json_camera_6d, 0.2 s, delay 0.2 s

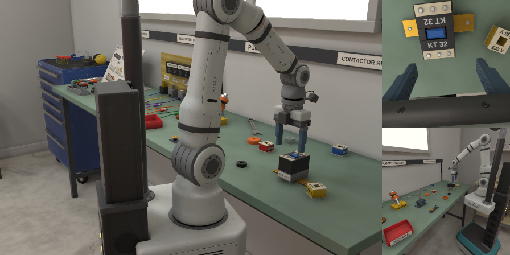R 314 55 1267, 1 96 29, 57 24 -79, 82. Camera 567, -1 -95 -30
{"arm": {"position": [0.314, 0.055, 1.267], "rotation": [0.825, -0.168, 0.540, 0.566, 0.237, -0.790], "gripper": 0.082}}

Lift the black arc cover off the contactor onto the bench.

{"arm": {"position": [0.336, 0.072, 1.299], "rotation": [0.820, -0.178, 0.545, 0.573, 0.240, -0.784], "gripper": 0.082}}
